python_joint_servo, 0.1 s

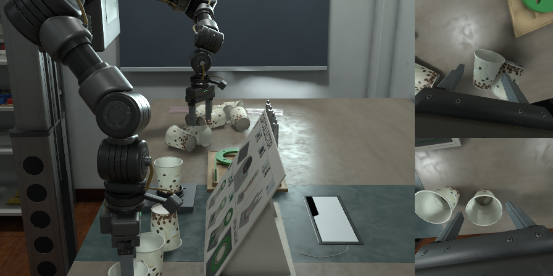R joints 66 87 -116 71 -42 13 -103, 238 -748 101, -2 0 -100, 6 -100 0, 90. L joints 74 26 -113 110 -66 -24 -47, 395 182 92, 0 0 -100, -63 -78 0, 80. Torso joints 844. Base. Camera 352 -1556 625, 4 94 -33, 100 -4 -1
right.servo_j([1.154, 1.523, -2.030, 1.247, -0.734, 0.226, -1.802])
right.gripper.move(0.090)
left.servo_j([1.286, 0.453, -1.965, 1.921, -1.155, -0.415, -0.822])
left.gripper.move(0.080)
torso.move(0.844)
base.move(0.000, 0.000, 0.000)

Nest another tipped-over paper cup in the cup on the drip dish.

right.servo_j([1.169, 1.537, -2.017, 1.259, -0.761, 0.217, -1.813])
left.servo_j([1.286, 0.453, -1.965, 1.922, -1.155, -0.416, -0.822])
